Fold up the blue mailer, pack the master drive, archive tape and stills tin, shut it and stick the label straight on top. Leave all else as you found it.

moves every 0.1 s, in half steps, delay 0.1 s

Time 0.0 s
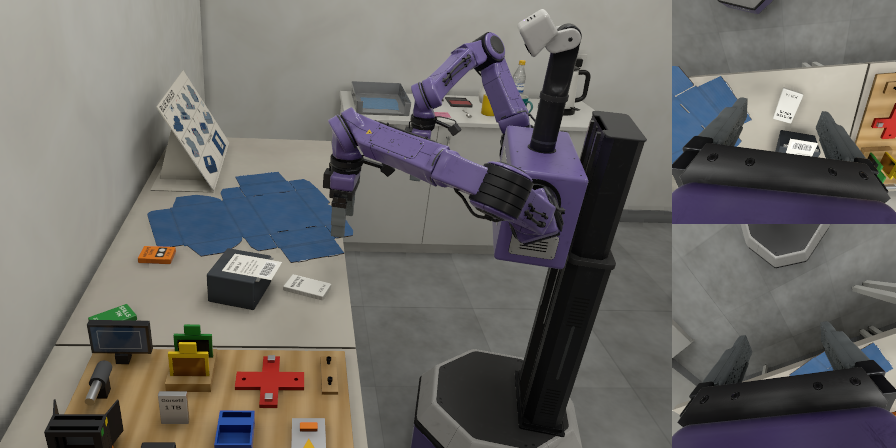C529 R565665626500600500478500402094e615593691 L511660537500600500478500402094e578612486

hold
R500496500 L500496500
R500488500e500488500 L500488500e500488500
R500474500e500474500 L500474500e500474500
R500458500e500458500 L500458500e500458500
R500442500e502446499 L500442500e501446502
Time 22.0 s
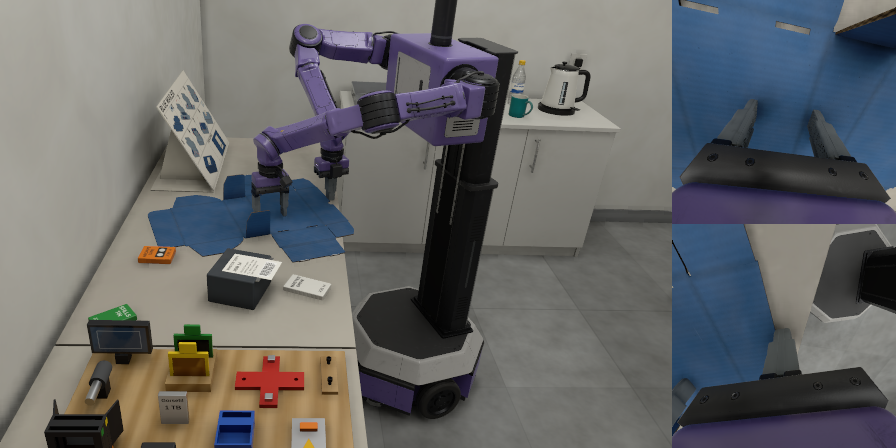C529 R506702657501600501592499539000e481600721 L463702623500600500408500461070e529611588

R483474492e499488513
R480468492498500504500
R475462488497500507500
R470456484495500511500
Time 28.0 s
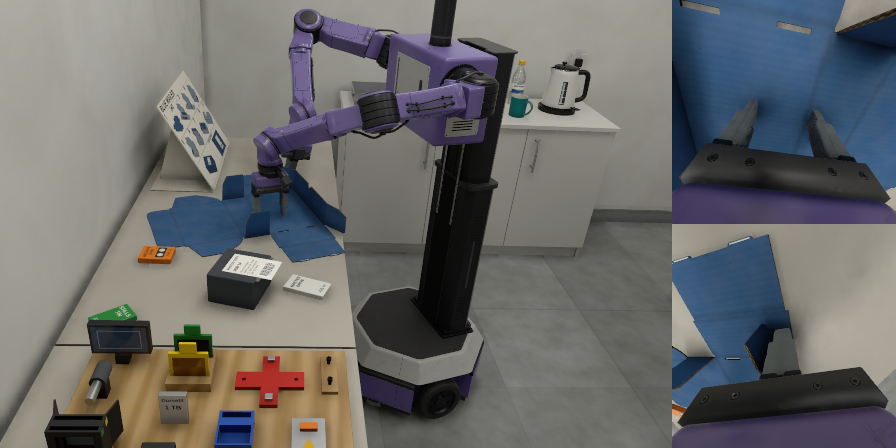C529 R470699676483598493590519539000e481593746 L463702623500600500408500461069e529611587

R476500427504500481500
R493502422504500473500e491528438
R510500426503500466500e493536447
R526500436503498462500
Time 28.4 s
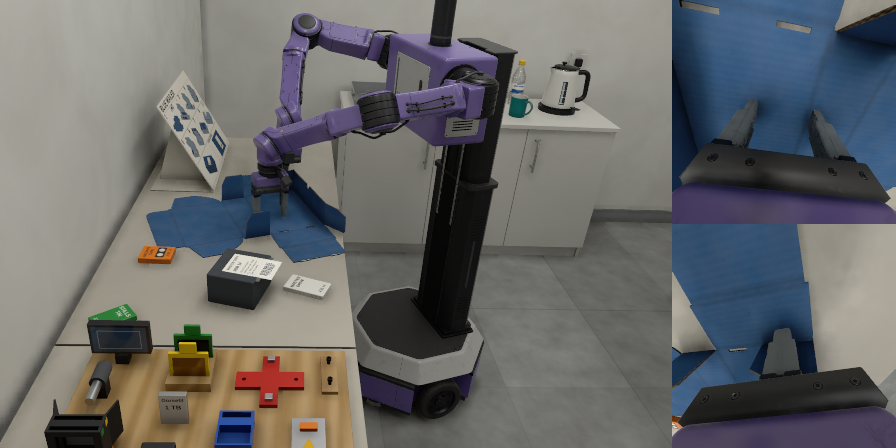C529 R467699666494600495592507540000e480596737 L463702623500600500408500461070e530611587

R535498442501498463500
R541500457502498464500
R539502468503498469500
R534502479503498476500
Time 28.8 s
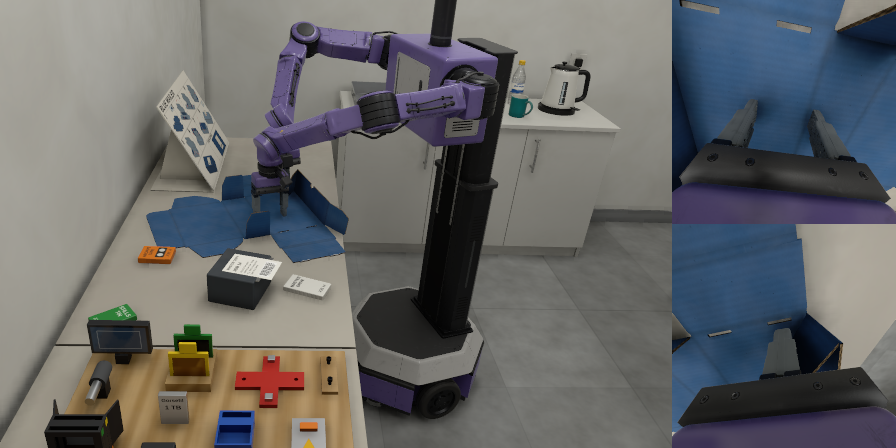C529 R473699659513599497591489541000e480601731 L463702623500600500408500461070e530611587

R524502486
R504502485491502504500
R478504481482504520500
R441502485477504523500e499500530
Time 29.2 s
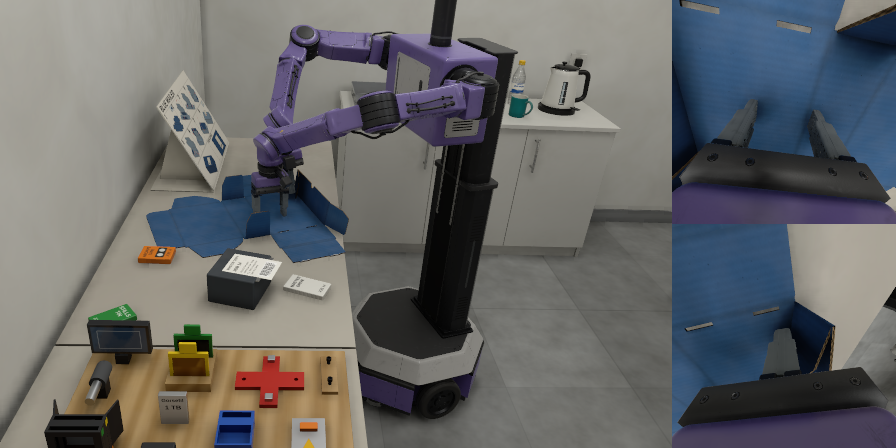C529 R475699656515599494591489541000e480602730 L463702623500600500408500461070e530611587

R413502494479504519500e498512533
R399500518488506511500e499514537
R396500547500512507500e499510534
R407500580511522505500
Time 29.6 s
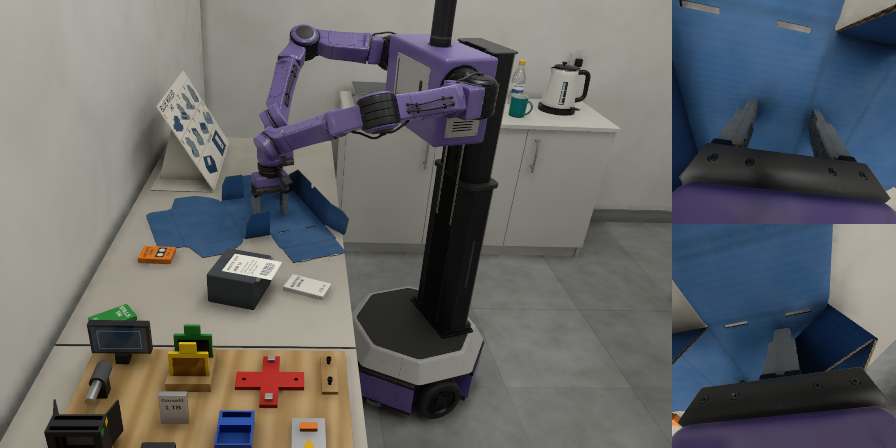C529 R463699657506599486592499539000e479603735 L463702623500600500408500461070e530611587

R418500607519534506500
R429502626521542505500
R435504634521548505500e507476556
R437506638517550503500e510482564
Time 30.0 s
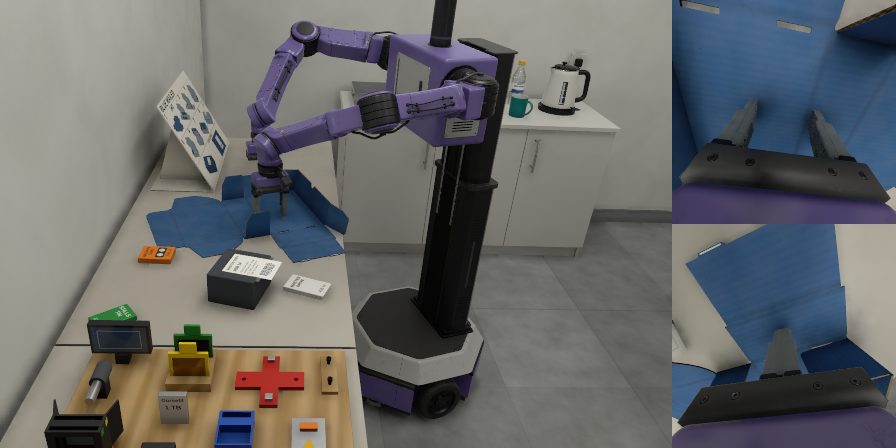C529 R451698674502600494598500520000e480600742 L463702623500600500408500461070e530611587

R441506630514550503500e512492567
R456506598508538502500e509494549
R474504557
hold
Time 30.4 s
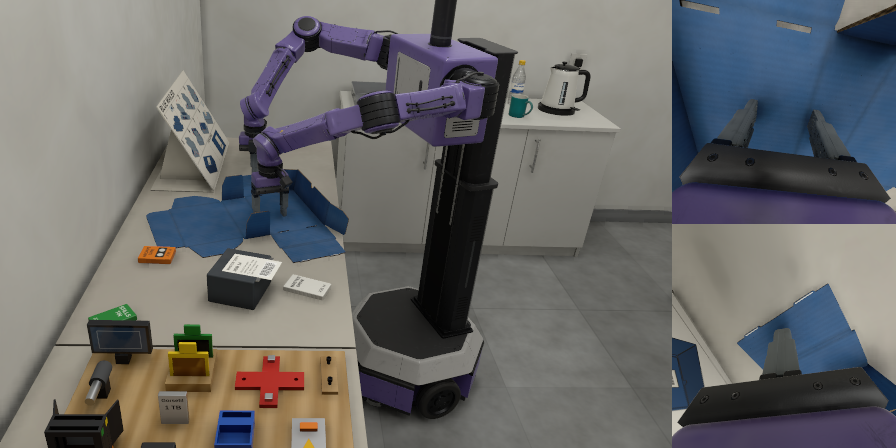C529 R444699691500600499600500499000e482599751 L463702623500600500408500461070e530611587

hold
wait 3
R497504499
R494506499
hold
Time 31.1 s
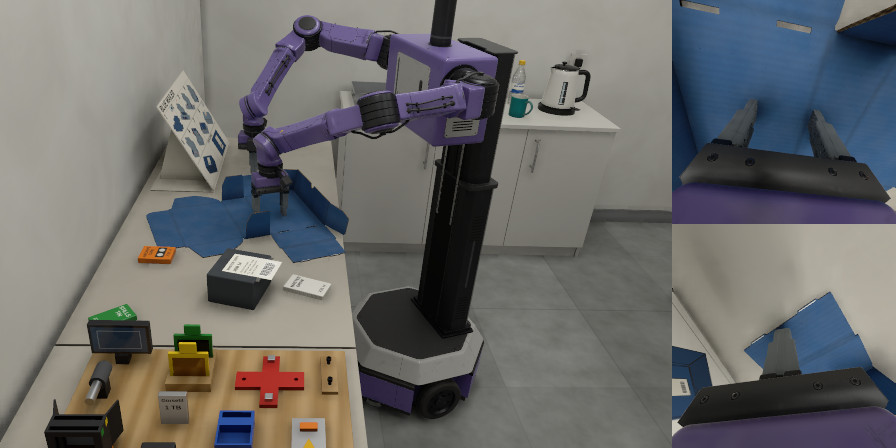C529 R444699692500600500600500497000e482598751 L463702623500600500408500461070e530611587

hold
hold
hold
R481504525502514499500 L502518503
R466508550502530499500 L502516503
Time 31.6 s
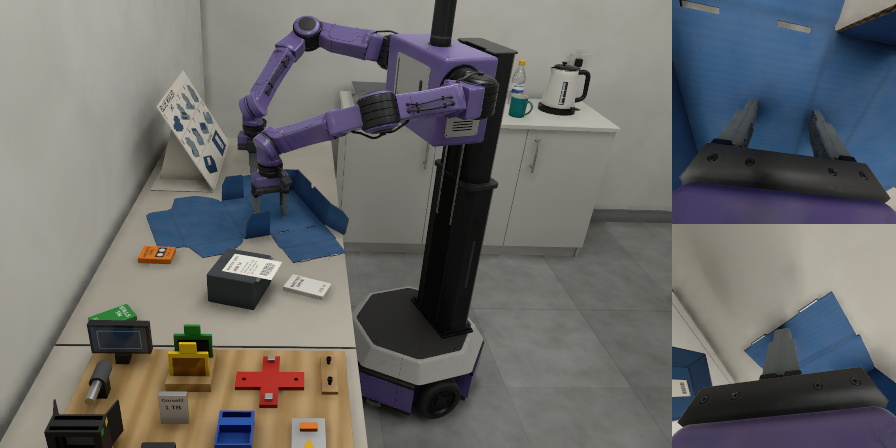C529 R444699692500600500600500497000e482599751 L463702623500600500408500461070e530611587

R464516554500544500500
R475524541500548500500
R489526520500544500500
R498522504500536500500e499510498
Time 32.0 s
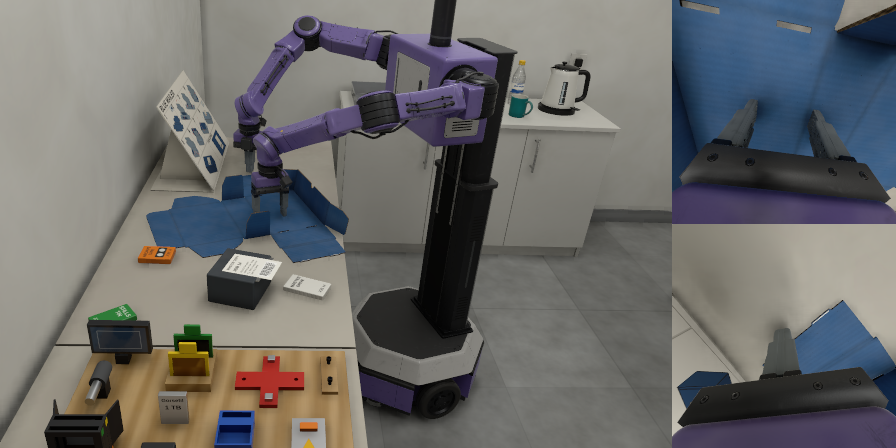C529 R440702699500600500597500477000e482599753 L463702623500600500408500461070e530611587

R503516493e497506492
R505510487500512500500e497506492
R506506484
R506506481
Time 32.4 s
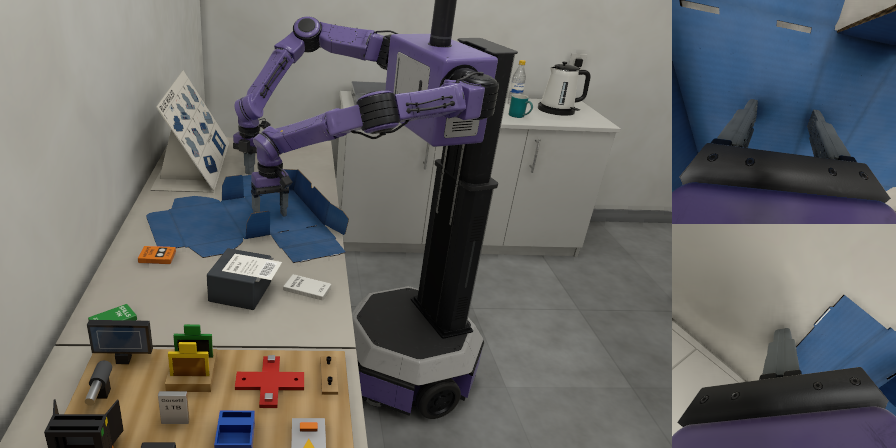C529 R440703699499600500594501465000e482599752 L463702623500600500408500461070e529611587

R506502484
R504498488
R502494489496498498500 L501514502
R502488489491498494500
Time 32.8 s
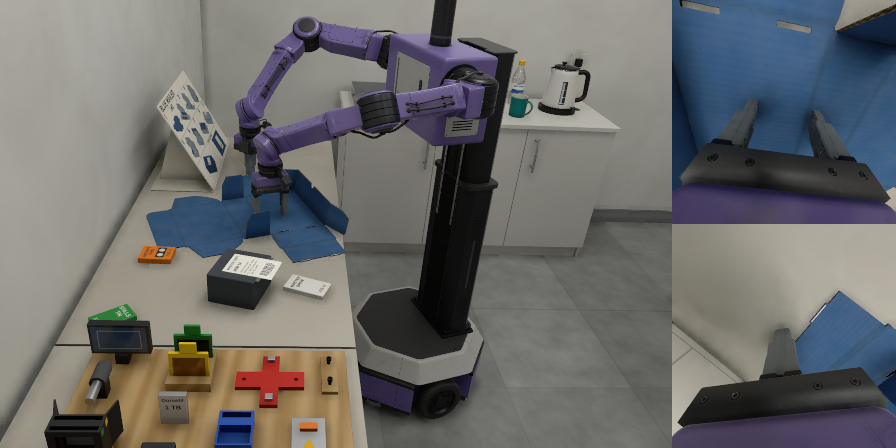C529 R440703698499600501593501464000e482599751 L463702623500600500408500461070e529611587

R504484488479498490500
R504480488468500485500
R504478485459500482500 L501516504
R504476485454500478500
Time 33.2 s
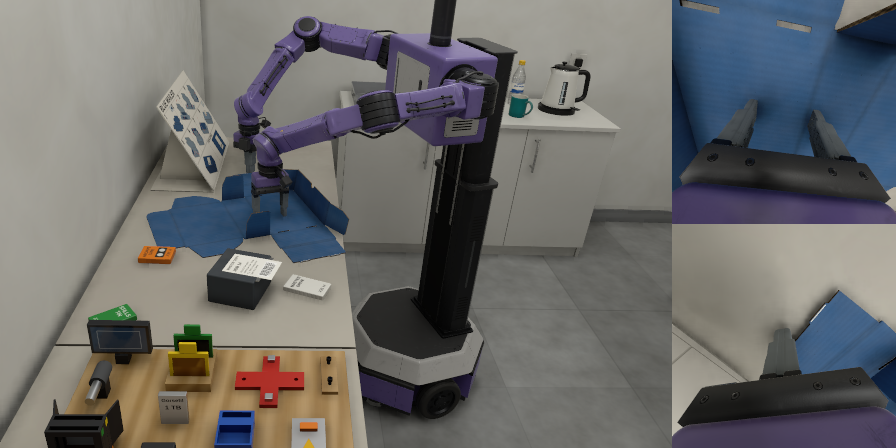C529 R441701697504600491593493464000e483601757 L463702623500600500408500461070e530611587

R505472479452500480500
R507470475455500480500
R510466469462498483500
R511466463469498487500
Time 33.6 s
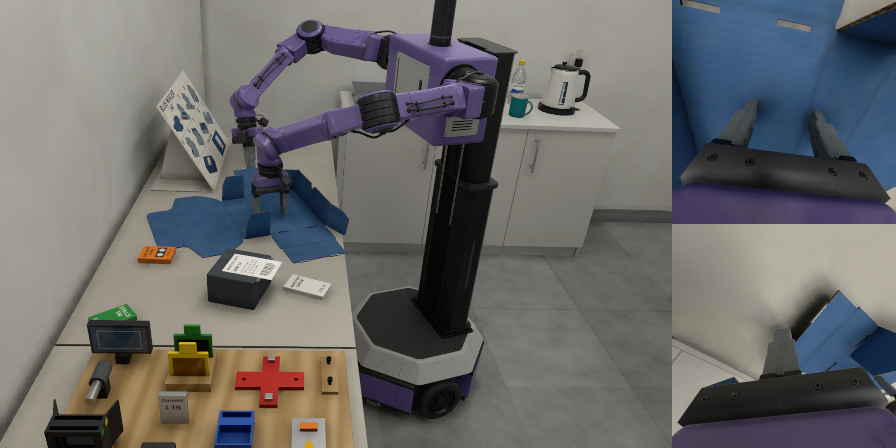C529 R442697696514594469591476467000e486604764 L463702622500600500408500461070e530611587

R515470458480498492500
R516478453488498496500e499502498
R516498453497492502500e494508487
R516522455501482509500e490512478
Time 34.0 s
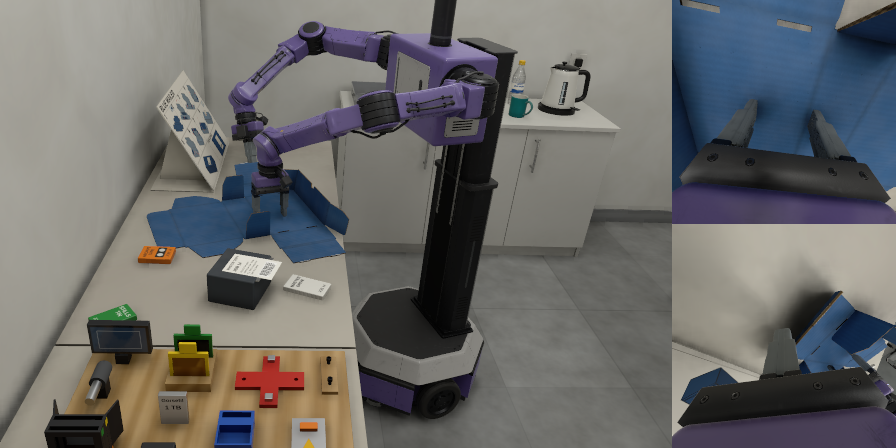C529 R443692691518590460590469471000e486605765 L463702622500600500408500461070e530611587

R515540458506472515500e485516467
R514546461506464520500e484510462
R514526461503456522500
R496504498500500500510 L497502499500500500500
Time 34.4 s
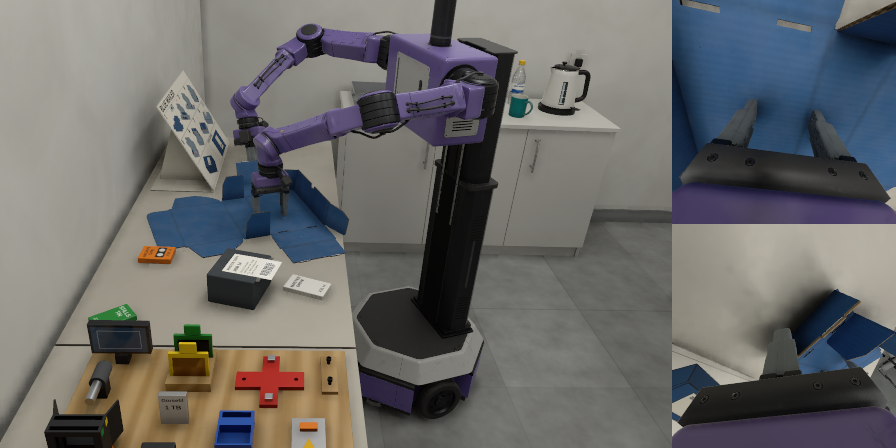C529 R445694686517591462594473478000e485606763 L463702623500600500408500461070e530611587

R499504498500500500505
R499502498
hold
hold
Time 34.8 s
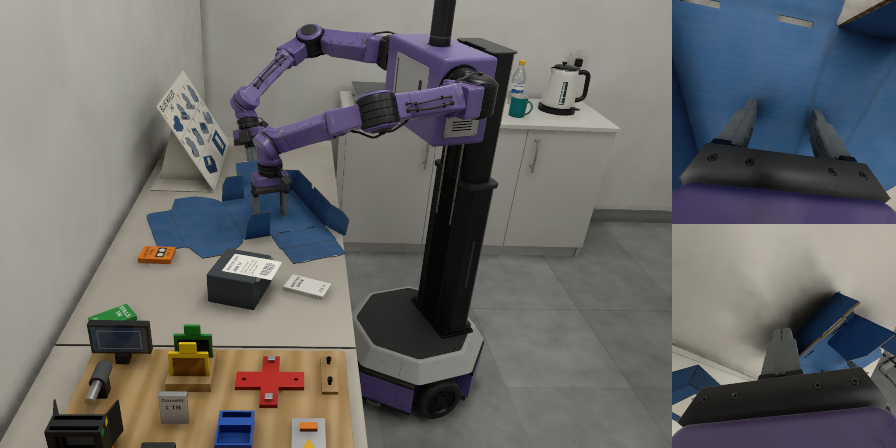C529 R445695686517591462594473477000e485606763 L463702623500600500408500461070e530611587

hold
R501496494497484507500 L500510500
R503492491495472511500 L500516500
R507490488492464513500
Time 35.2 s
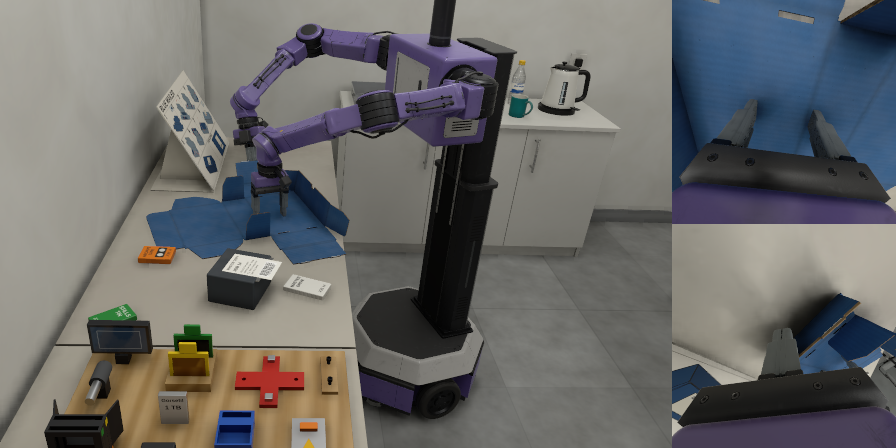C529 R445695686517591462594474478000e485606763 L463702623500600500408500461070e529611587

R507494488492466513500 L500518500
R505496489491470511500
R503498491492472510500
R505498489492466513500
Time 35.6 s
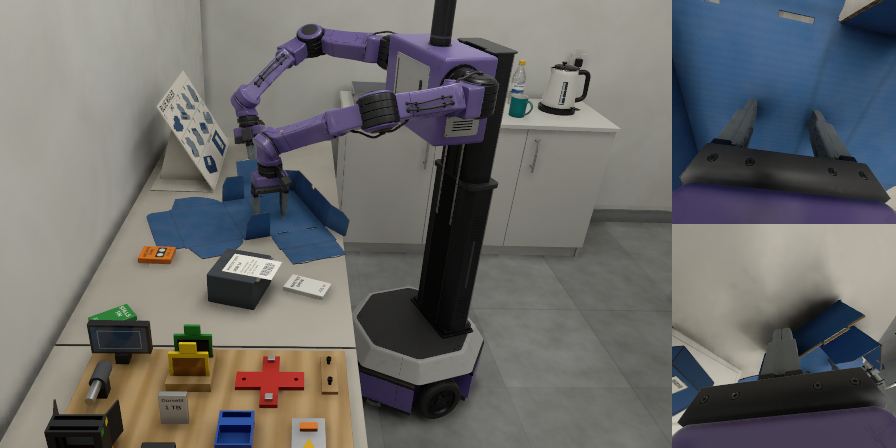C529 R446693684517590461598480498000e485607763 L463702623500600500408500461070e529611588

R505502487492460517500
R507512485495454521500
R506522484499452523500
R508534483501452523500e492518481 Le499508503
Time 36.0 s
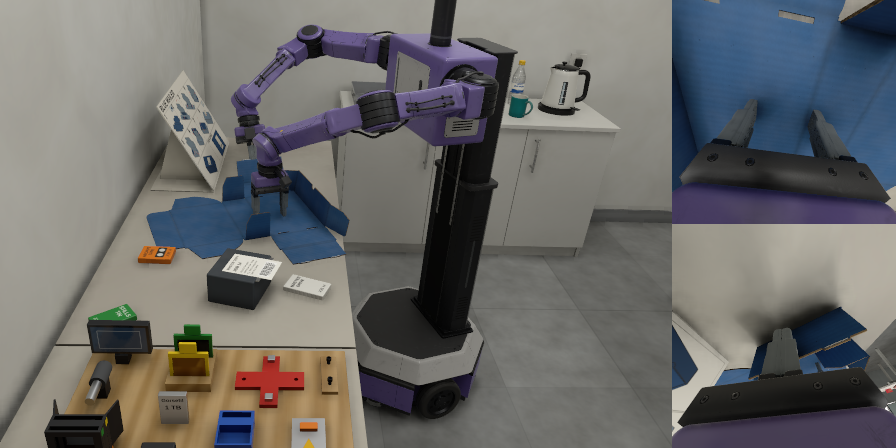C529 R446693683517590461598489517000e485608763 L463702623500600500408500462070e529611588

R508538480503454522500e491518477
R510524476503466515500e494514480
R516510470503478508500
R522484454502488503500 L499518498
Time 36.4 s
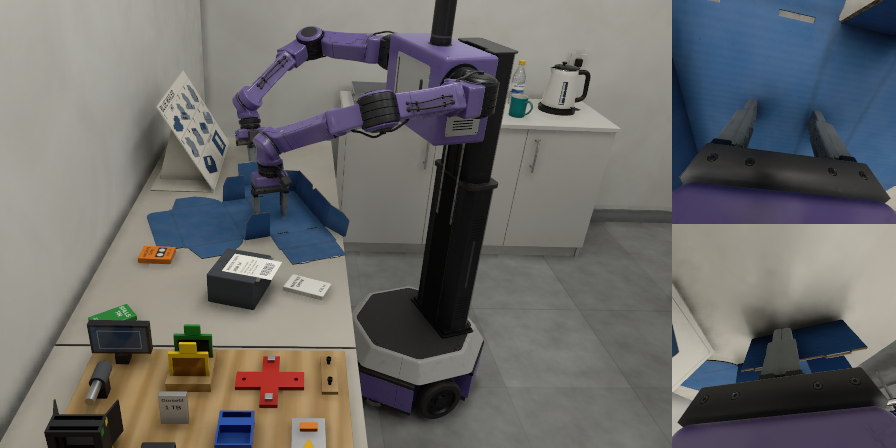C529 R448696681515593466592499538000e484609760 L463702623500600500408500462070e529610588

R517446450502496503500
R521432442505498504500 L499518498
R527436433507500503500 Le502512499
R530448424507500503500
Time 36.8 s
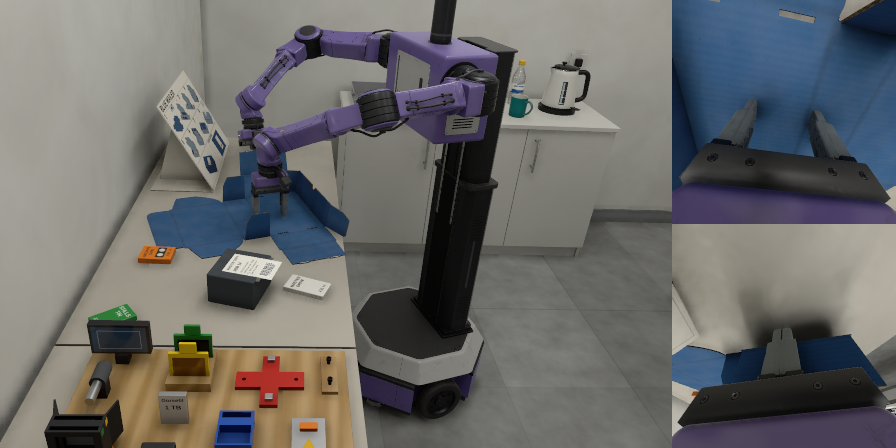C529 R451689674514594468591500541000e483604756 L463702623500600500408500462070e529610588

R534462419507500503500
R533478417506500501500
R532490420506500501500
R530496426
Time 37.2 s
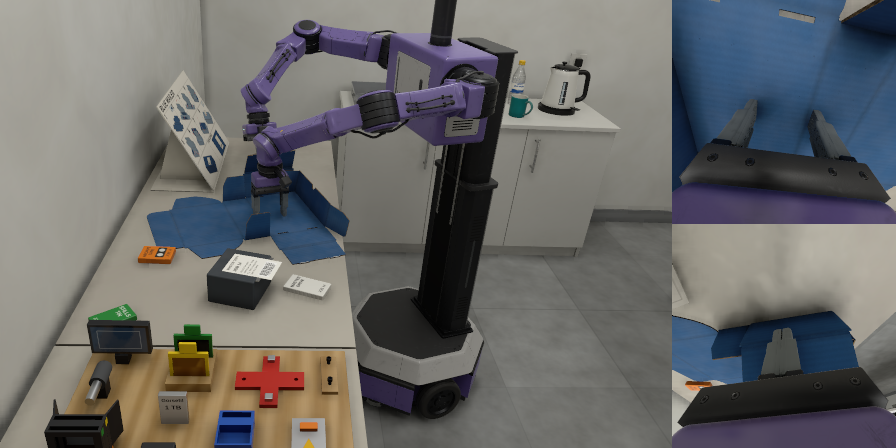C529 R456683662513595471591500541000e481600748 L463702623500600500408500462070e529611588

R527492433503500501500
R522464444507500503500
R519436450515500507500e503454447
R513410459521500510500e509436446
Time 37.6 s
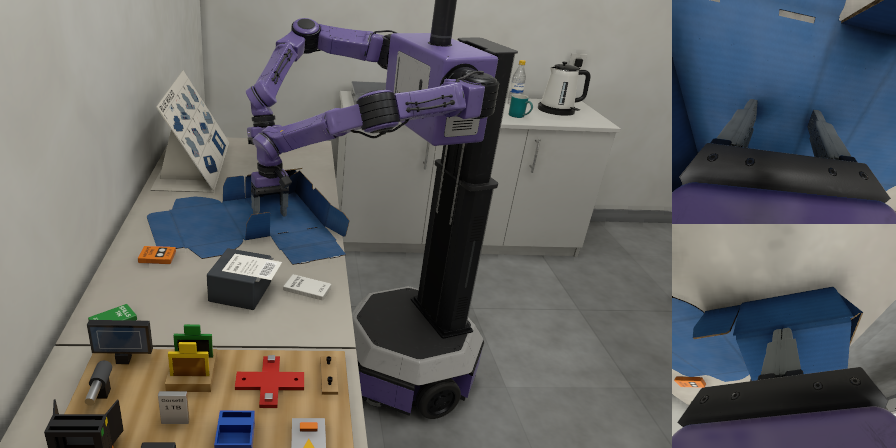C529 R460680653512596474591500541000e480596740 L463702623500600500408500462070e529611588

R511406466525500512500e514432442 L499516498
R506434477523500509500 L499512498
R504470485516500506500 L501506497
R506504491512500504500 L504488488500496500500
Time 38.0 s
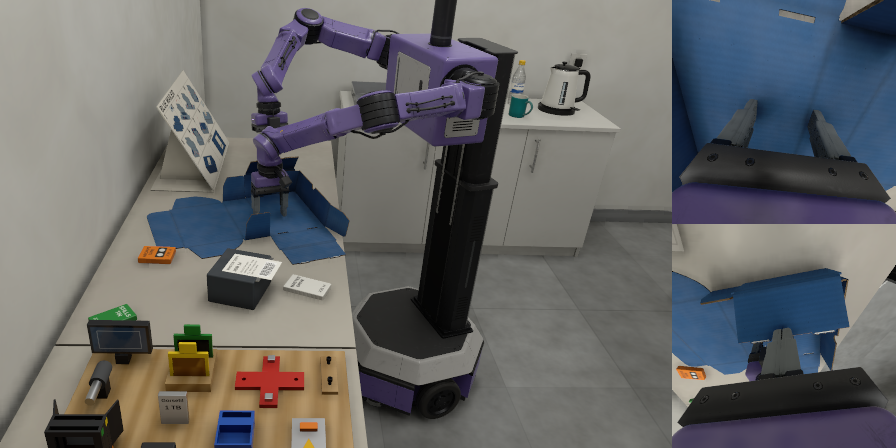C529 R462667648506599485591500541000e482588732 L463702623500600500408500462070e529611587

R505520494 L507472478
R504518495 L507468478500494500500
hold
L505486494500498500500
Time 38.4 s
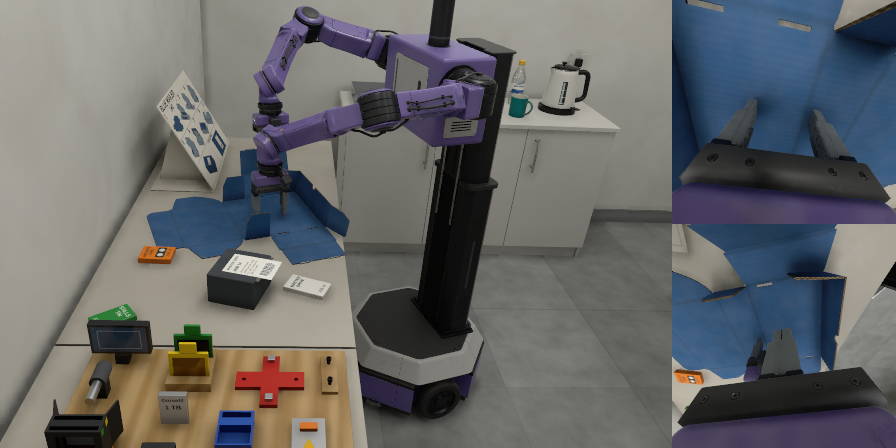C529 R463669647505599489591500541000e482588729 L464699620500600500408500460070e531608584

L502496499
hold
R500502500
hold
